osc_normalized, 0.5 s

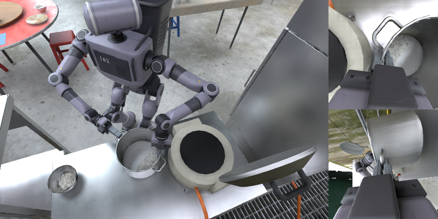R 422 184 153, 14 99 -8, -2 -8 -100, 10. L 421 434 140, 40 14 -90, 35 -94 1, 11. Camera 695 554 974, -54 -22 -82, -42 91 3

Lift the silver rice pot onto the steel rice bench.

[-0.003, 0.003, -0.167, 0.005, -0.004, -0.004, 0.99, 0.001, 0.001, -0.165, 0.000, 0.000, 0.000, 1.00]
